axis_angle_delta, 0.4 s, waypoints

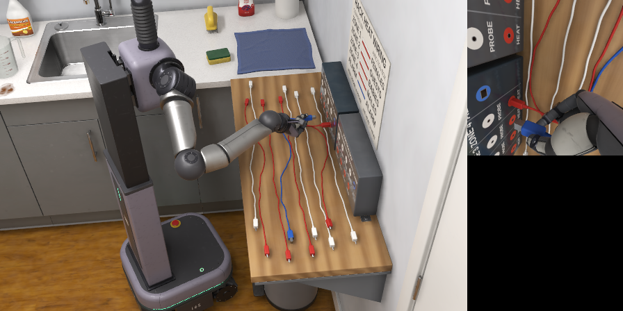R 453 -315 109, 91 41 -1, 2 -5 -100, 4, tips 13 28 104, 13 52 105, 6 38 53, -9 36 47. Base. Camera -377 -1566 1328, 30 67 -68, 89 -45 -5

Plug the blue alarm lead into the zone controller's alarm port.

position: 3.6 -4.2 -0.4; rotation: 0.77 0.29 -0.57 3.7; gripper: 0.0; thumb: 0.1 1.6 -0.6; index: 0.2 -1.4 -0.5; middle: 0.0 0.0 0.0; ring: 0.0 0.0 0.0
base: 0.0 0.0 0.0
